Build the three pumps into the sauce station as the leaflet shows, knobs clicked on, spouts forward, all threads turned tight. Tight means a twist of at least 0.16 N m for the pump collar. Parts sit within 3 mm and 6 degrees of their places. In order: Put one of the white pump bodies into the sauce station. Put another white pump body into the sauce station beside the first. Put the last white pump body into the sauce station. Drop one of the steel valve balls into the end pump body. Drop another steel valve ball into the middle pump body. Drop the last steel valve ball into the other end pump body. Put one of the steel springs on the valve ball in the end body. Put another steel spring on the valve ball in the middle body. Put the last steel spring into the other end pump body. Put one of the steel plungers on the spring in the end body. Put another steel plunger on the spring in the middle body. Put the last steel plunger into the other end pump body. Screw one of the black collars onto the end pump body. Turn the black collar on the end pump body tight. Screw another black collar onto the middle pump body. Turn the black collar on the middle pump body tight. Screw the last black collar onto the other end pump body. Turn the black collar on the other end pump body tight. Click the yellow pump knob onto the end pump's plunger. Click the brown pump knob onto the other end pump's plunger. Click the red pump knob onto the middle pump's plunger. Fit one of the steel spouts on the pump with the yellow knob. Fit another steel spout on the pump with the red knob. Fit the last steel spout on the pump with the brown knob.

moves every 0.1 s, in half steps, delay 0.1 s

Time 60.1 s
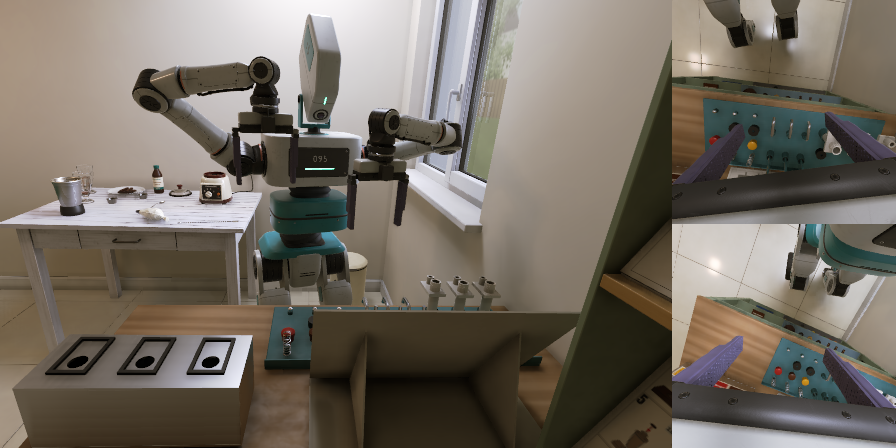C519 R459551475500600500595500532128e387498488 L532576467500600500595500532128e588520516

hold
R500494500 L500494500
R500480500e500482500 L500480500e500482500
R500464500e500464500 L500464500e500464500
R500454500e500456500 L500454500e500454500
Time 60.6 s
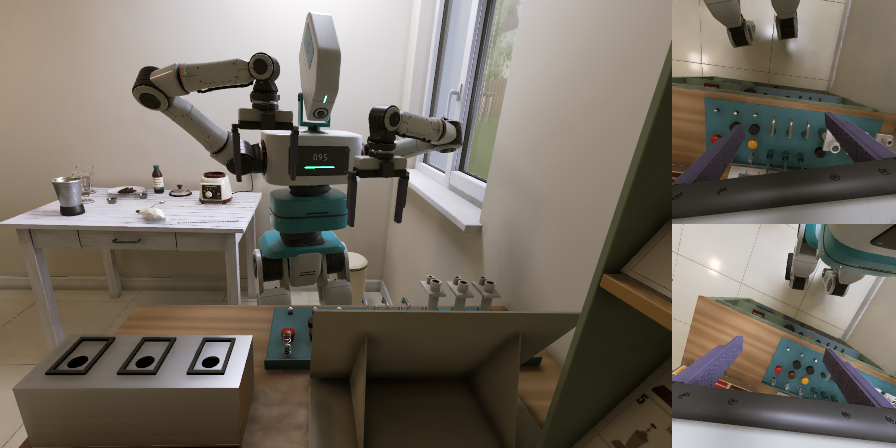C519 R459548474500600500595500532128e387497489 L532572467500600500595500532128e588518516

R500452500e502456500 L500450500e498454500
R500454500e502458500 L500454500e498456500
R500462500e500460500 L500464500e500462500
R500478500e498466500 L500478500e502470499
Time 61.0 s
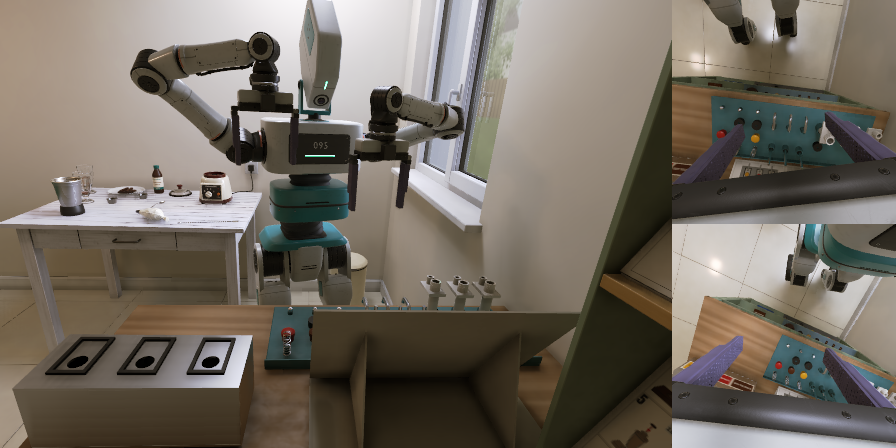C519 R459538474500600500595500532128e387487489 L532562467500600500595500532128e588508516

hold
hold
hold
hold
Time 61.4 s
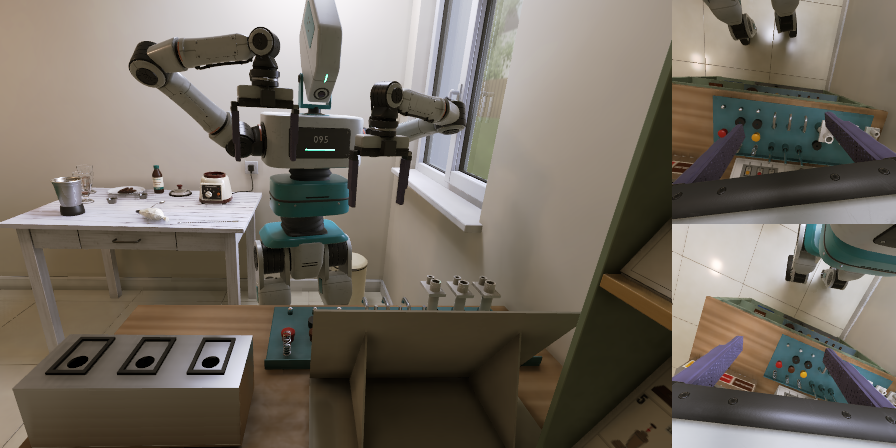C519 R459536474500600500595500532128e387483489 L532561467500600500595500532128e588505516

hold
L496484507
L490466514
L484444523
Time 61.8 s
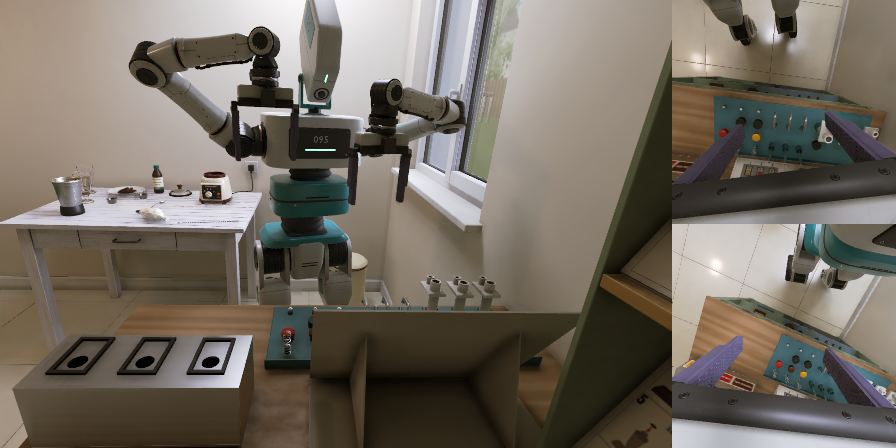C519 R459536474500600500595500532128e387483489 L531558468500600500595500532128e588504516

L482428531
L479416536e483444520
L476412539e477432527
L476410539e473428533
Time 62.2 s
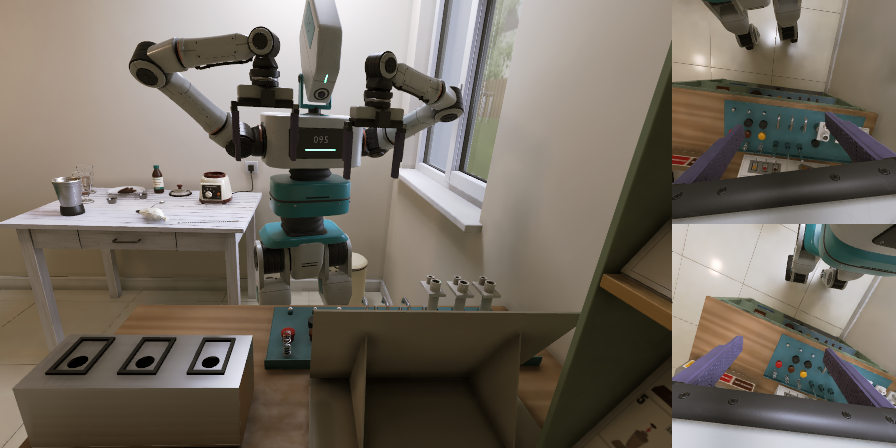C519 R459536474500600500595500532128e387483489 L527542475500600500595500532128e586496518

L476410539e471430536
L476410539e465430541
L476410539e462438538
L476412537e459442539
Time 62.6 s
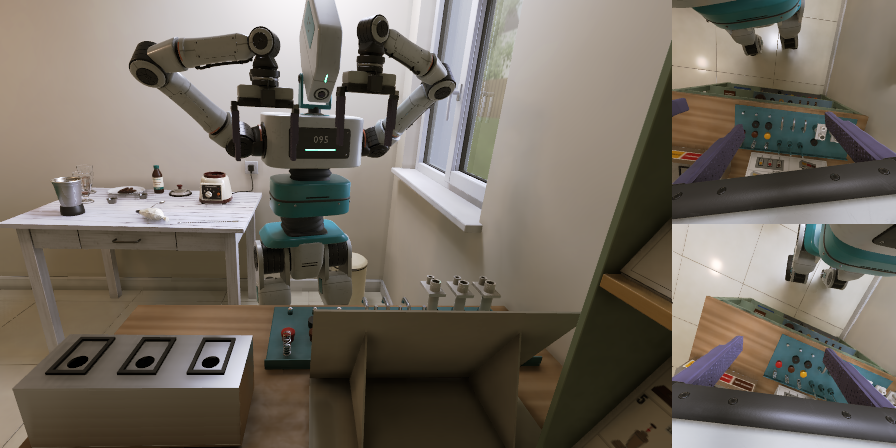C519 R459536474500600500595500532128e387483489 L522522484500600500595500532128e579480527

L477416536e461452534
L482430531e468468521
L486448523e474480512
L490466514
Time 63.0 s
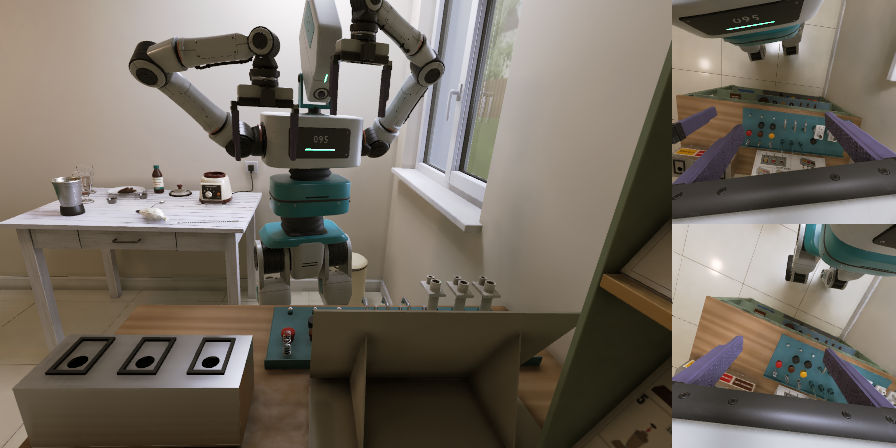C519 R459536475500600500595500532128e387483489 L517505491500600500595500532128e571470534

L494480507
L497490503
hold
hold
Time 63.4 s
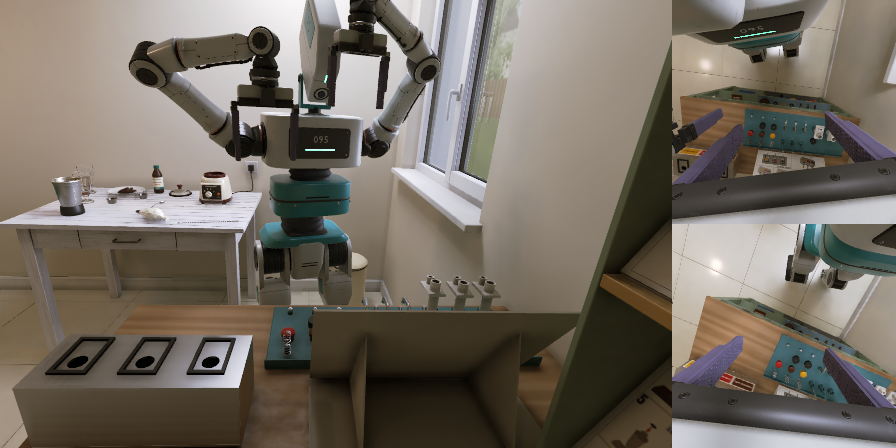C519 R459536474500600500595500532128e387483489 L516501493500600500595500532128e568468535

hold
B501500503
B503500512
B507500526
R502500499 L504502499 B511500540
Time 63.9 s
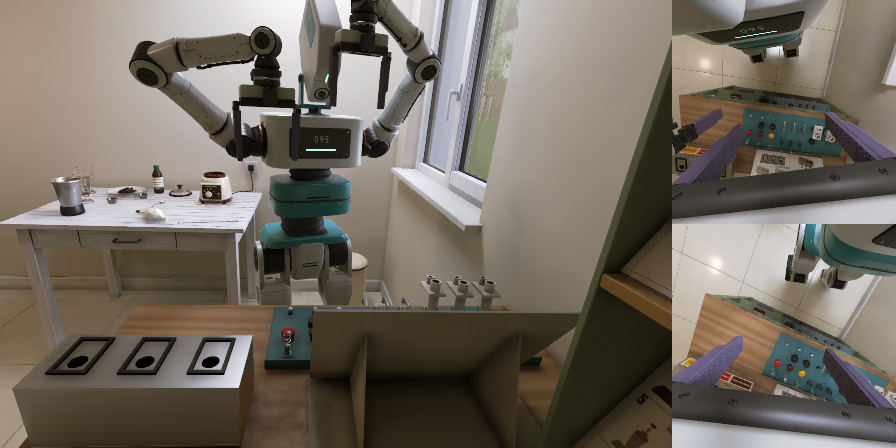C519 R462536473500600500594500534128e388483487 L518501493500600500594500535128e569468535

B515501551
B517501560
R502500500 B519501567
R502500500 B520501572
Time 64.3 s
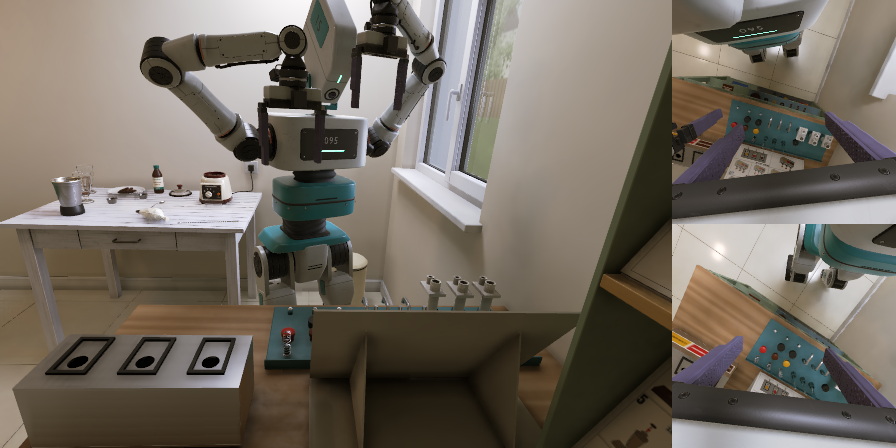C519 R480536465500600500587500549128e403483468 L532501493500600500587500549128e575468543

B521502575
R502500500 B521502574
B520501570
L500498502 B517501564
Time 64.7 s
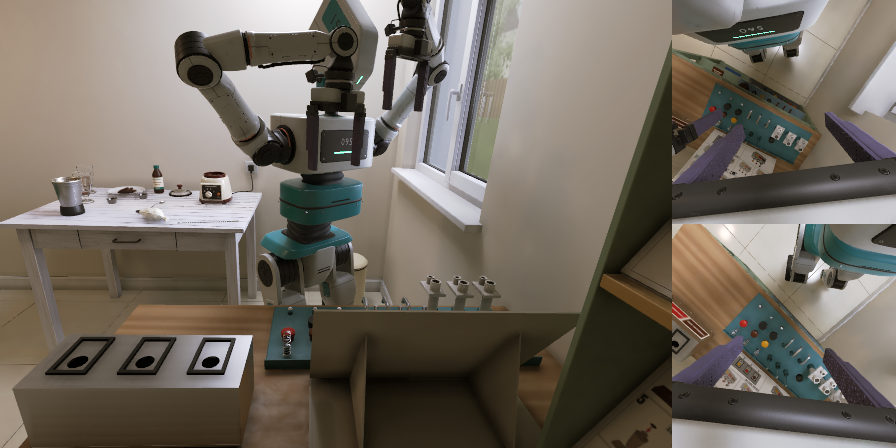C519 R506536459500600500574500567128e431483445 L551501498500600500574500568128e581468556

B515501555
B512501545
B509500533
R498500500 B506500520
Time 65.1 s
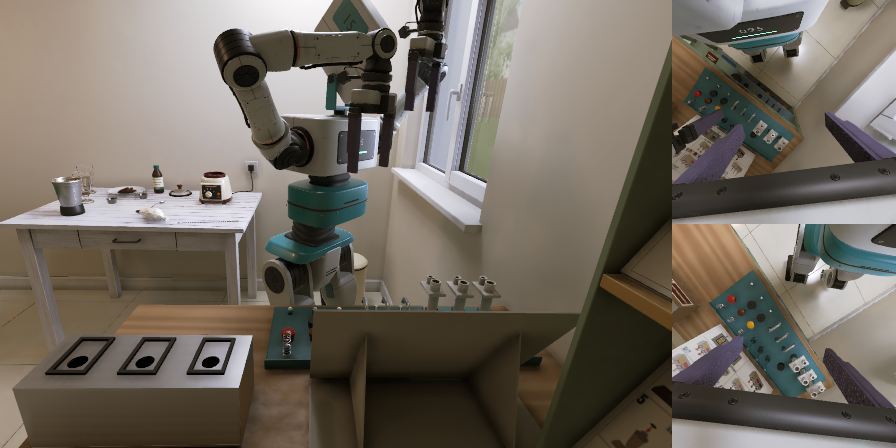C519 R525536459500600500562500578128e455482432 L563501505500600500562500578128e584468568

R496500499 L496500499
R496500499 L497500497
hold
L500500500
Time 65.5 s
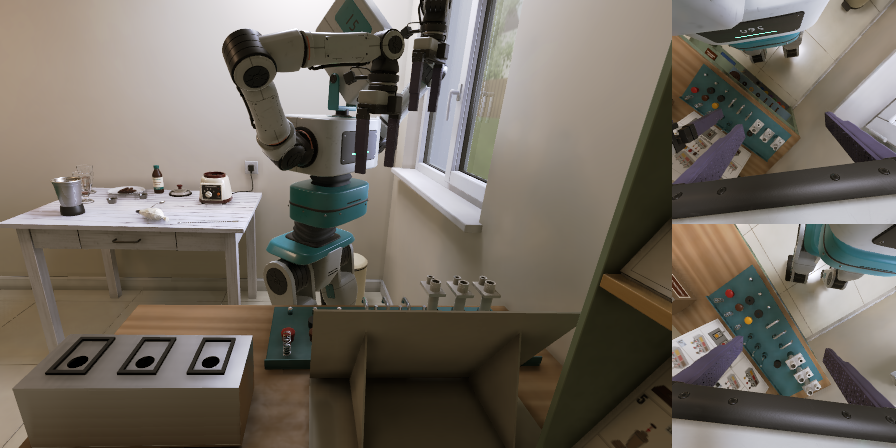C519 R527536459500600500561500580128e460483430 L564501505500600500560500580128e584468570

hold
hold
hold
hold
R500500502
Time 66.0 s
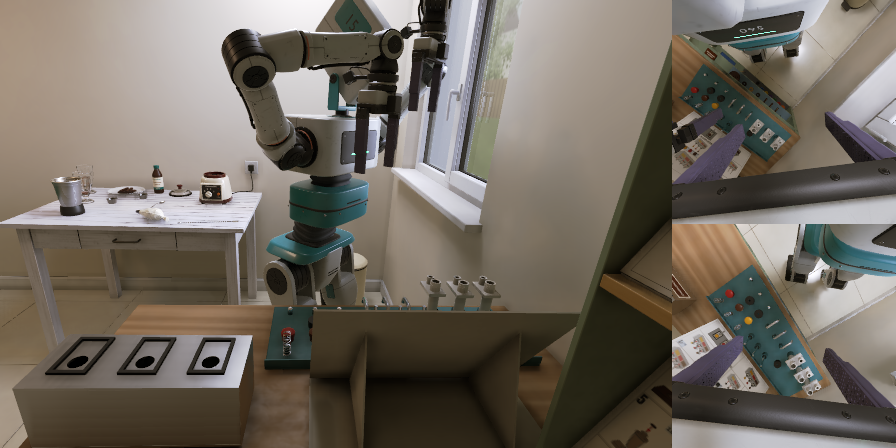C519 R527536459500600500561500580128e459483430 L565501505500600500560500580128e584468569

R502502507504502499500
R506506516510506500500
R508510525516508500500
R510512535521512499500
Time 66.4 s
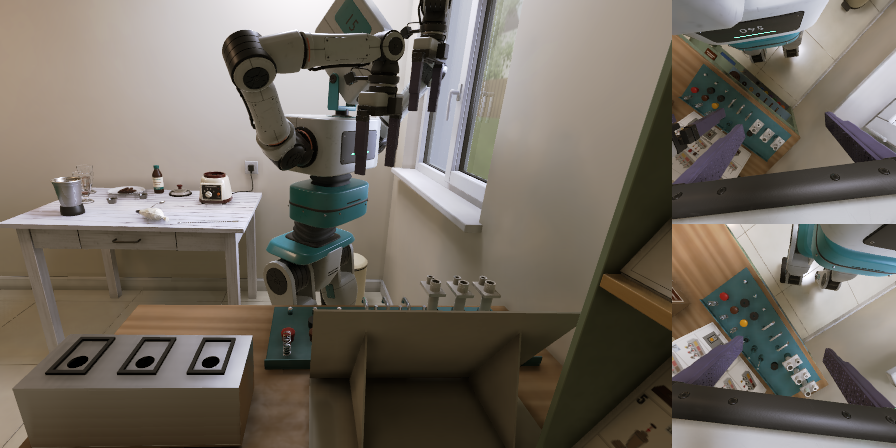C519 R528537461500600505563496578128e460483429 L565501506500600500560500580128e584468569

R514512545527516500500
R518512554534520502500e506512491
R524508562541526502500
R528502569544532505500
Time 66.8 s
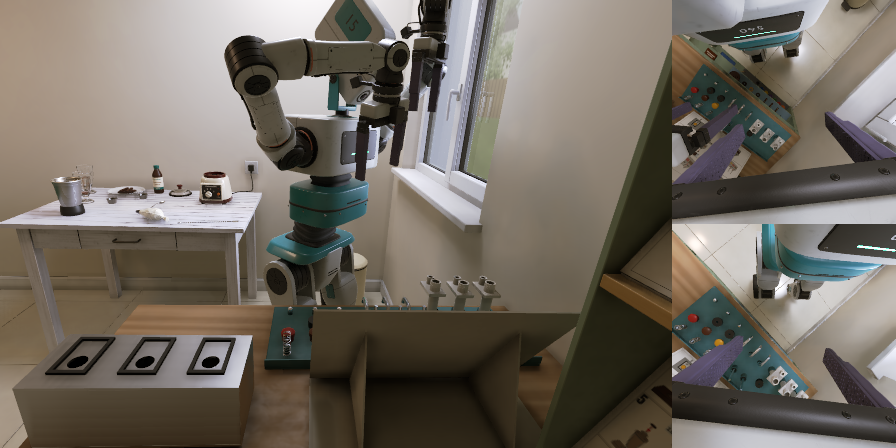C519 R532540472502596527573480566128e461486427 L565501506500600500560500580128e584468569

R532494572550536508500
R540484574557542512500e506526483
R549474570562548517500e504528483
R559464562567554523500e505532481
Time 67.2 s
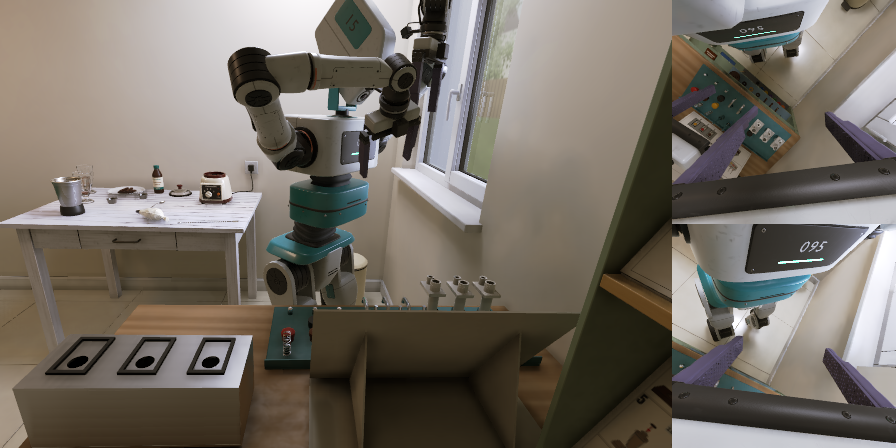C519 R540537487508579560589468531128e463491424 L565501505500600500560500580128e584468569

R571454548571560528500
R582448528576564535500
R587444507580564542500
R586442486583562549500
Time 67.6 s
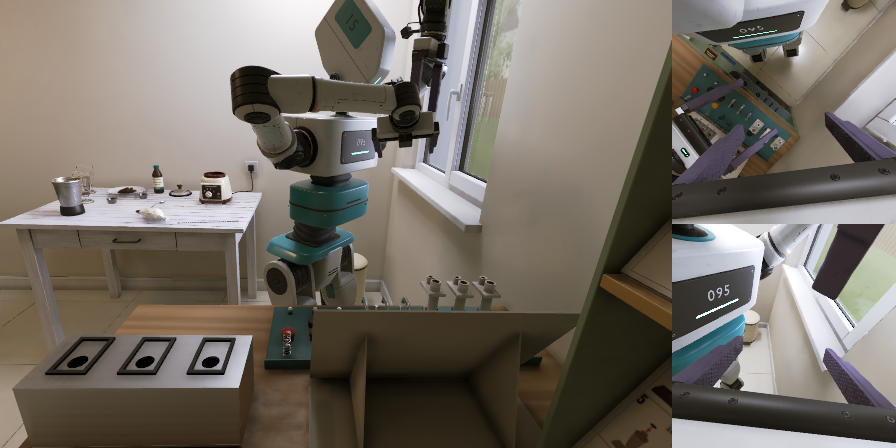C519 R556527496528543586596490474128e464498420 L565501505500600500560500580128e584468569

R580440466585556550500
R573444448586552552500e482542487
R570454426588550554500e476540490
R566474407591548557500e471544491
